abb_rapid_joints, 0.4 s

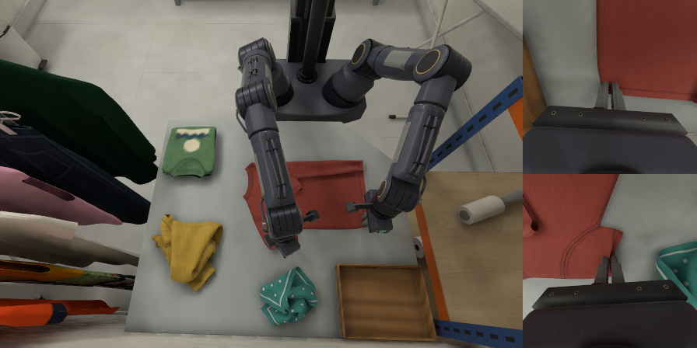R joints -11 68 -1 32 -19 83 -108, 674 -114 15, 1 0 -100, 86 52 1, 6. L joints -5 52 8 63 -28 71 -69, 604 148 14, 1 0 -100, -100 0 -1, 6. Torso joints 385. Base. Camera 830 -150 817, -42 -3 -91, -3 100 -2
T_ROB_R: MoveAbsJ [-11.0,68.4,-0.7,32.0,-19.1,83.2,-107.7], vmax, fine, tool0;
T_ROB_R: g_MoveTo 5.5;
T_ROB_L: MoveAbsJ [-5.0,51.7,8.1,63.5,-28.0,70.8,-69.0], vmax, fine, tool0;
T_ROB_L: g_MoveTo 5.7;
Set_torso [384.5];
Set_base [0.0,0.0,0.0];

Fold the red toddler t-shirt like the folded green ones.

T_ROB_R: MoveAbsJ [-10.8,67.6,-0.8,34.1,-19.2,82.2,-107.5], vmax, fine, tool0;
T_ROB_R: g_MoveTo 7.0;
T_ROB_L: MoveAbsJ [-4.9,51.3,8.0,64.9,-28.0,70.0,-68.7], vmax, fine, tool0;
T_ROB_L: g_MoveTo 0.9;
